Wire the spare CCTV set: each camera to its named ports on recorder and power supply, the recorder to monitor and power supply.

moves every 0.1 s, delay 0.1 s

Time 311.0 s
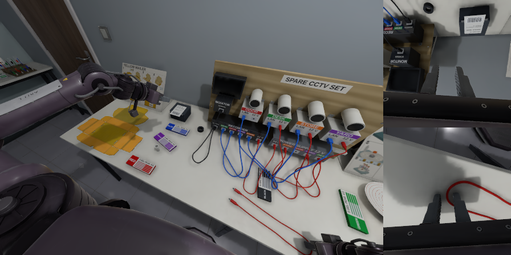C546 R611663254501598520400500508021e620554177 L471587382550562561423500563028e382551289 E524546

R495485500
R492479500
R491475500
R492478500
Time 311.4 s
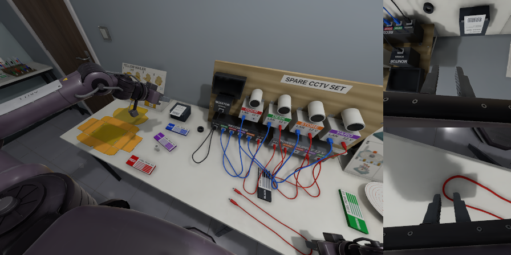C546 R609657254501598521400500508021e619553175 L471587382550562561423500563028e382551289 E524546

R494484500
R497492500
hold
hold
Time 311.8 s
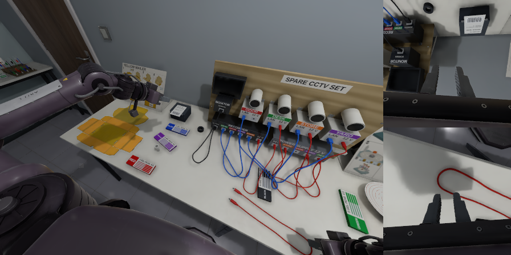C546 R606650255501598520400500508021e618553173 L471587382550562561423500563028e382551289 E524546

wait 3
R499499499
R499500499
R499500499
hold
hold
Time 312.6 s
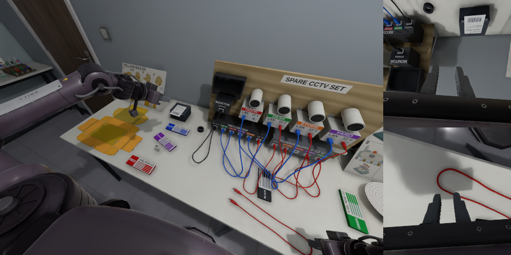C546 R606650255501598520400500508021e618553173 L471587382550562561423500563028e382551289 E524546

hold
R498496504502497500500
R495493509503494500500
R491489515505491500500
R487485521507488500500
